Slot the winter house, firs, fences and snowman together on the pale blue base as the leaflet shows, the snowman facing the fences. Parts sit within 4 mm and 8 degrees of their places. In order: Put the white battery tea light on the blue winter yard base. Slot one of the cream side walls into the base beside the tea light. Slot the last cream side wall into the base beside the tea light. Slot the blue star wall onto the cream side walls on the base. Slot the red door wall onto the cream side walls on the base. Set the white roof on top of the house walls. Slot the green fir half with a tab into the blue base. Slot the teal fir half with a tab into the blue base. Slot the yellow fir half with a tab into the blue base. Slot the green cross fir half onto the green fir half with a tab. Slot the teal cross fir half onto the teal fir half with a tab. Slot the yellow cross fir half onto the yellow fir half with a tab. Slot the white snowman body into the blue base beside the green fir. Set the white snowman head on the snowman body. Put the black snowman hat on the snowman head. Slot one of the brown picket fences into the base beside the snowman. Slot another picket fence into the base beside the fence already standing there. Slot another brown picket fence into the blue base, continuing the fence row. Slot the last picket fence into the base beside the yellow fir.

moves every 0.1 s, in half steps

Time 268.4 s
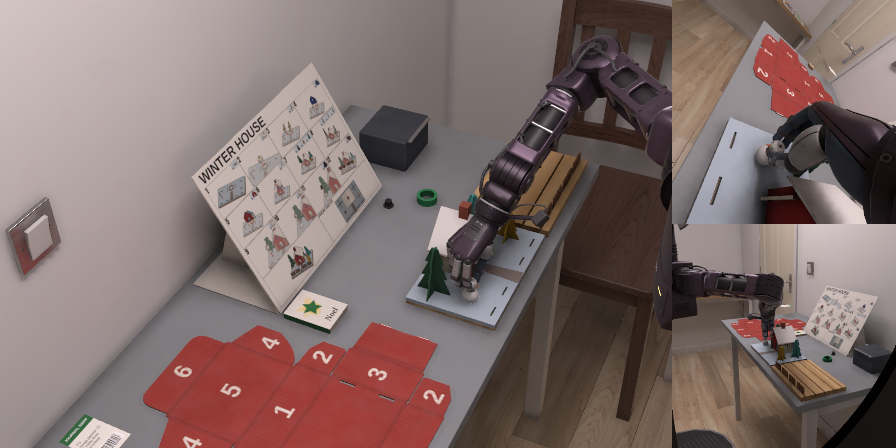C540 R544802562494600497425494434013t513524605i521549606m506549605r492534551l482534546e607732622

R500512498t500506499m500498500
R500508498
R500504498
hold
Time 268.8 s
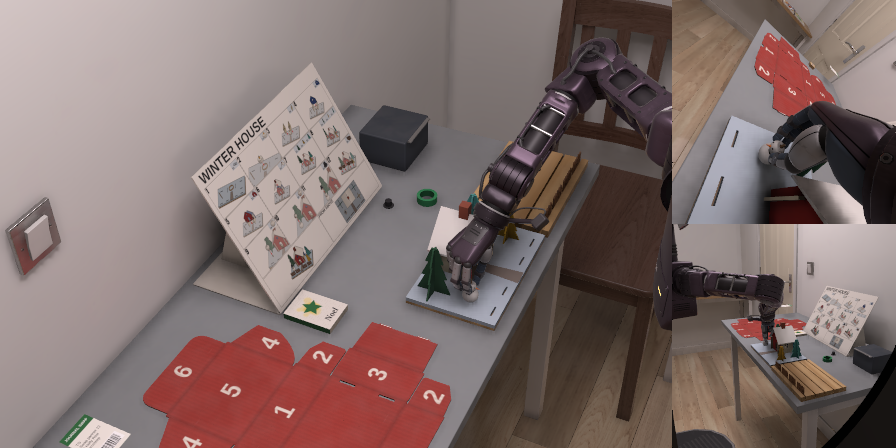C540 R544804562494600497425494434013t513524605i521549606m506549606r492534551l482534546e606733622

hold
Rt500503499i499498499m500499499
Rt500499500i500499500m500499500
Rt500498500i500502500m500502500
Rt500496500i500504500m500505500
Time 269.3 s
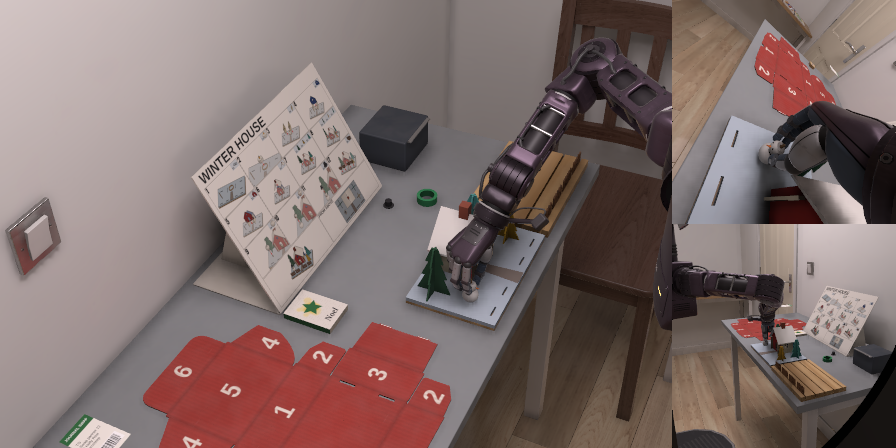C540 R544804562494600497425494434016t513522605i521551606m506550606r492534551l482534546e606733622

Rt500491499i500513499m500514499r500500501l500500501
Rr500500502
Rt500498500i500507500m500507500l500500501
Rr500500502l500500501
